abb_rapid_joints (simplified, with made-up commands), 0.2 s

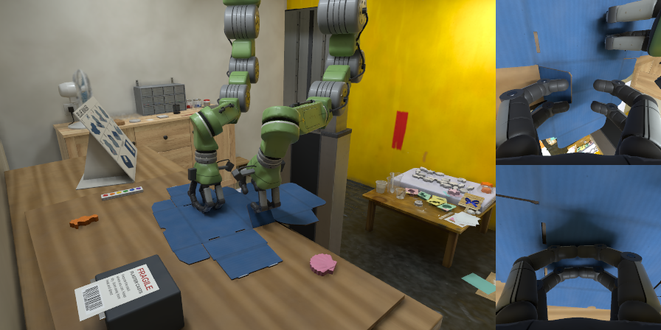R joints -31 -5 53 45 31 -107 -17, 477 28 8, 9 0 -100, 14 99 1, 0, tips 18 -7 124, 18 5 124, -18 6 128, -18 -6 128. L joints 12 -27 77 43 75 -135 115, 416 166 65, -14 -44 -89, -28 -84 46, 32, tips 18 27 131, 18 -21 129, -18 -21 129, -18 27 130. Torso joints 810. Base. Camera 978 688 442, -67 -65 -34, -69 72 -2
T_ROB_R: MoveAbsJ [-31.1,-5.1,52.7,44.5,31.2,-106.7,-17.2], v10, fine, tool0;
T_ROB_R: g_MoveTo 0.0;
T_ROB_R: Set_thumb [18.4,-6.9,124.4];
T_ROB_R: Set_index [18.4,5.3,124.4];
T_ROB_R: Set_middle [-18.4,6.3,127.7];
T_ROB_R: Set_ring [-18.4,-6.0,127.5];
T_ROB_L: MoveAbsJ [12.0,-27.2,77.1,43.4,75.0,-135.2,114.6], v10, fine, tool0;
T_ROB_L: g_MoveTo 32.4;
T_ROB_L: Set_thumb [18.4,27.3,130.5];
T_ROB_L: Set_index [18.4,-21.0,129.1];
T_ROB_L: Set_middle [-18.4,-20.8,129.1];
T_ROB_L: Set_ring [-18.4,27.0,130.5];
Set_torso [810.5];
Set_base [0.0,0.0,0.0];

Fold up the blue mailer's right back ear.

T_ROB_R: MoveAbsJ [-31.2,-5.0,50.7,44.3,29.6,-104.1,-17.9], v60, fine, tool0;
T_ROB_R: Set_thumb [18.4,-6.5,128.4];
T_ROB_R: Set_index [18.4,3.9,127.2];
T_ROB_R: Set_middle [-18.4,1.9,126.6];
T_ROB_R: Set_ring [-18.4,-2.5,126.5];
T_ROB_L: MoveAbsJ [8.7,-28.4,74.1,45.3,72.4,-129.9,113.2], v200, fine, tool0;
T_ROB_L: g_MoveTo 38.0;
T_ROB_L: Set_thumb [18.4,28.3,130.4];
T_ROB_L: Set_index [18.4,-27.0,131.1];
T_ROB_L: Set_middle [-18.4,-25.8,132.1];
T_ROB_L: Set_ring [-18.4,26.9,130.5];
Set_base [0.0,0.1,0.0];
